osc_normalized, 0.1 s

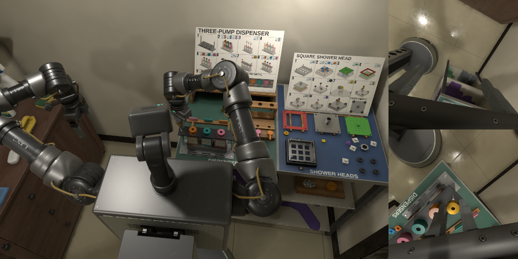R 505 55 1033, 0 1 -100, 54 84 1, 24. L 380 421 1166, 0 0 -100, 99 16 0, 110. Base. Camera -260 -150 2057, 58 11 -81, 11 -99 -6

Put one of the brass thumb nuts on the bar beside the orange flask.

[0.000, 0.002, -0.044, 0.000, 0.000, 0.000, 0.65, 0.000, 0.000, 0.000, 0.000, 0.000, 0.000, -1.00, 0.000, 0.000, 0.000]
